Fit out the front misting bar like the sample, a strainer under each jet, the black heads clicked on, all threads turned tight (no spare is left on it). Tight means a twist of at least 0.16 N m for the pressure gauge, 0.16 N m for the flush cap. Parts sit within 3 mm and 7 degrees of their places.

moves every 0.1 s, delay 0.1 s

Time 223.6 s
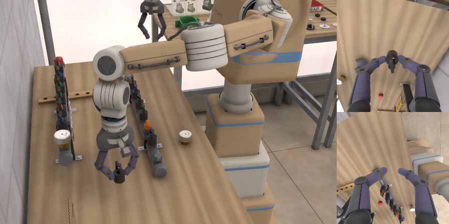C535 R488664633501600500599499486024t500479646i500520647e498575682 L473675452500600499410500457023t500518646i500479646e524588450

L514497561501505499500e493490509
L514499562501505499500e488495512
L513499562501505499500e484497516
L513499560501505500500e481490523
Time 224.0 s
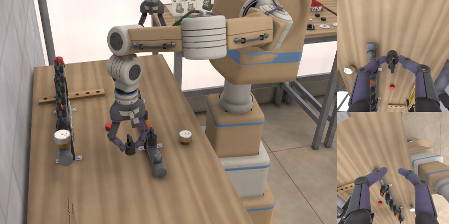C535 R488664633500600500599500486024t500479646i500520647e498575682 L478674478500600499407499464023t500518646i500479646e520585454

L513500560501505499500
L513499560501505499500
L514500560501506499500
L513501556501505500500
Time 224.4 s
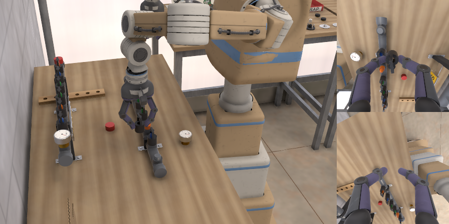C535 R488664633500600500599500486024t500479646i500520647e498575682 L483674503500600499404500471023t500518646i500479646e511582467

L511504546501504500500
L507509529
L504513514501501500500e492508513
L502509504
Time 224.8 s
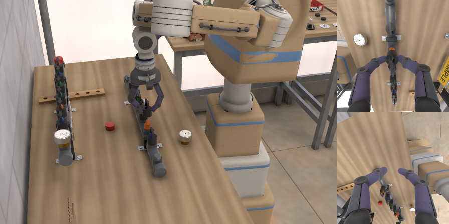C535 R488664634500600500599500486024t500479646i500520647e498575682 L487677520500600499403500476023t500518646i500479646e505585477

hold
hold
hold
hold
